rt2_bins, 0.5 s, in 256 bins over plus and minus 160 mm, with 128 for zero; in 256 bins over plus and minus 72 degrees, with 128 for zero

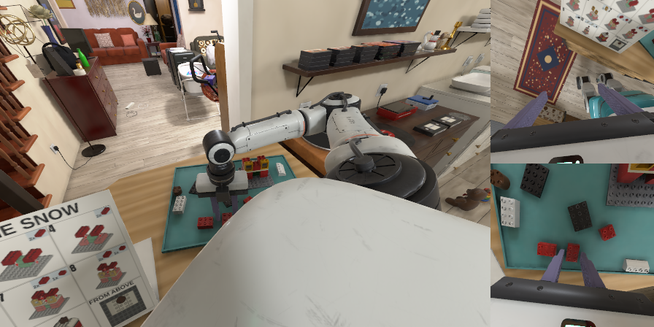R 325 -326 48, 0 0 -100, -82 -58 0, 40. L 269 259 382, 0 0 -100, 0 -100 0, 128. Base. Head -60 40. Camera 112 -74 534, 38 -66 -65, -87 -50 0

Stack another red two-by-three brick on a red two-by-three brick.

0 128 127 112 128 128 128 175 128 128 128 128 128 128 0 128 128 128 128 128
